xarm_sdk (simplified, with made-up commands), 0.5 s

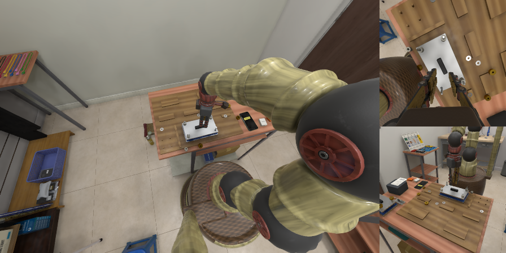R 387 24 126, 1 -1 -100, 94 -34 1, 34. Camera 37 178 763, 46 -10 -88, -21 -98 0
arm.set_servo_cartesian([386.8, 24.0, 126.0, 179.3, 0.4, 70.2])
arm.set_gripper_position(218)

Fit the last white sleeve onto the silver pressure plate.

arm.set_servo_cartesian([309.0, 119.0, 116.9, 179.9, 0.1, 85.8])
